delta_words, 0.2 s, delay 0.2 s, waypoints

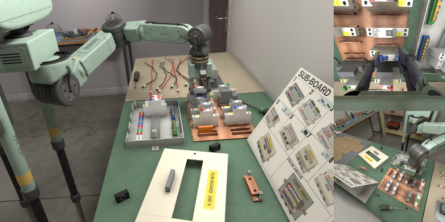R 102 452 953, 0 100 0, -100 0 -3, 44. Base. Camera 527, -3 47 88, 100 6 0

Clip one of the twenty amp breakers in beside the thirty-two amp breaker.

R left 1 up 17 near 1 tipaway 0 close 9 B501500500
